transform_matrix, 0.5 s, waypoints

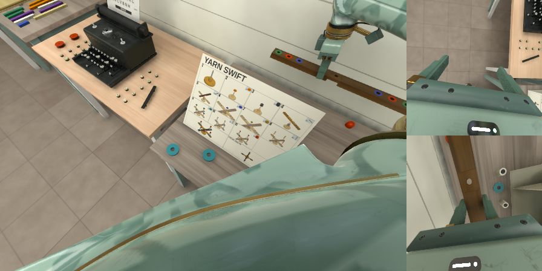R 367 -592 229, -21 -13 -97, -52 86 0, 35. L 419 383 333, 47 18 -86, 35 -94 -1, 110. Base. Camera 99 -25 638, 43 -18 -89, -39 -92 0
right matrix: -0.829 -0.518 -0.212 0.367 -0.501 0.855 -0.130 -0.592 0.249 -0.002 -0.969 0.229; gripper: 0.035
left matrix: 0.811 0.350 0.469 0.419 0.300 -0.937 0.182 0.383 0.503 -0.007 -0.864 0.333; gripper: 0.110
base: 0.000 0.000 0.000

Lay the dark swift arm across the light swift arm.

right matrix: -0.827 -0.518 -0.218 0.366 -0.502 0.855 -0.131 -0.592 0.254 0.001 -0.967 0.230; gripper: 0.025
left matrix: 0.808 0.355 0.471 0.419 0.307 -0.935 0.177 0.384 0.503 0.002 -0.864 0.333
base: -0.017 0.002 -0.015
